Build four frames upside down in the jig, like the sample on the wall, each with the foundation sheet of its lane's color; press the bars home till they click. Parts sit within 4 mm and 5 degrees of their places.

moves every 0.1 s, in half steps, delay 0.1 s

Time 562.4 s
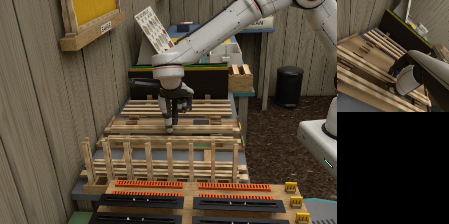C525 R497631492500600502515498599022t521540676i534582678m509583678r485561579l469560572e589520467

R502514501
R502504501
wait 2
Rt502515497i498491497m499494498
Rt501505499i499497499m500498499
Rt500499500i500501500m500501500
Rt500499500
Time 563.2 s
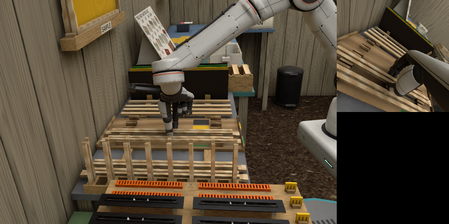C525 R497634492500600502515498599024t521538677i534583678m509584678r485561579l469560572e587521467

Rt500499500i500502500m500502500
Rt500498500i500502500m500503500
Rt500497500i500503500m500503500
hold
Rt501497500
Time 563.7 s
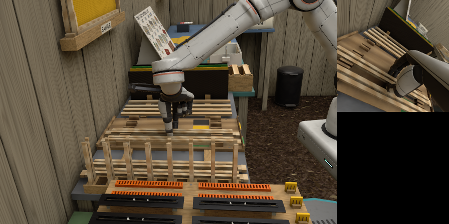C525 R497634492500600502515498599030t520535677i534586678m509587678r485561579l469560572e587521467

hold
R502494499r501500500l499500500
R501470498t500498500
R500448492t500496500i500504500m500504500r500499502l500499502
R496454457t500499500i500508500m500507500l501499504
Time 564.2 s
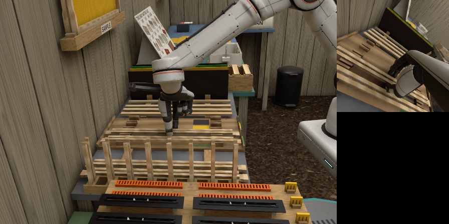C525 R497632492500600502515498599032t521534677i534586678m509588678r486561579l468560572e588520467

R492474421498498501500t500503500r500497508l502497507
R490494399t500505500r500498505l501498504
R489500397498498499500t500506500r500499503l502497505
R491502396r500498505l501498504
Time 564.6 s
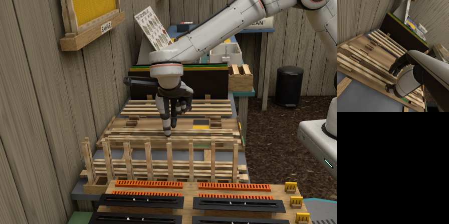C525 R495625478500600502514498599038t521535676i534594678m509594678r486558586l469557579e589521462

R491502395498498499500r500497505
R491502396r500499504l500500503
R491502403496498499500r500500502
R493500423r500501502
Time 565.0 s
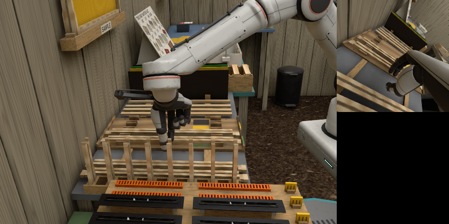C525 R492626455501600502513498599034t521539676i534594678m509594678r486556591l469555583e585526452

R495500447496498501500r500501502
R499500473
R500498494498498501500
hold
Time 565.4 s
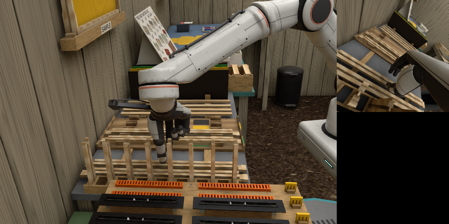C525 R491626442501600500512500599034t521539677i534594678m509594678r486557594l469555584e583530447

R501498504
R501502502
R501518502
R499536504
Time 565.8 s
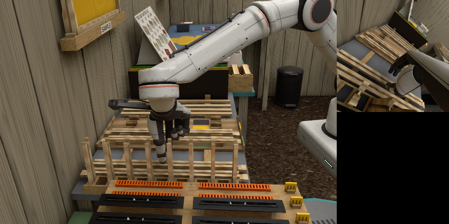C525 R491626442501600500512500599034t521539677i534594678m509594678r486557594l469555584e583530447

R501536510
R502524514t500502500i500496500m500496500
R503512512t501500500i500494500m500494500
Rt500499500i500493500m500494500
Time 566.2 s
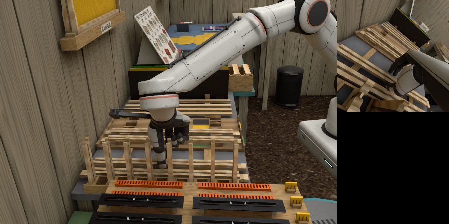C525 R491633444501600500512500599033t521539677i534593678m509593678r486557594l469555584e581532447

R502500501t500499500i500493499m500494499
R502498501i500493499m500494499
Ri500499500m500494500
Rm500495500
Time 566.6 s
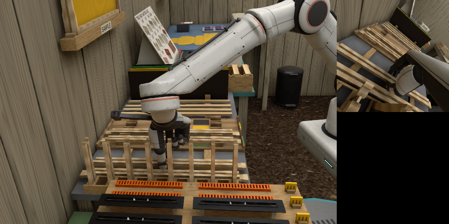C525 R491634444501600500512500599026t521538677i534585678m509585678r486557594l469555584e581532447

Rt500506499i499498499m499499499
Rt501513497i499494498m499497497r500501497l501501498
Rt502520495i499491497m499494496r500500496l501501496
Rt502519495m500492496r500500496
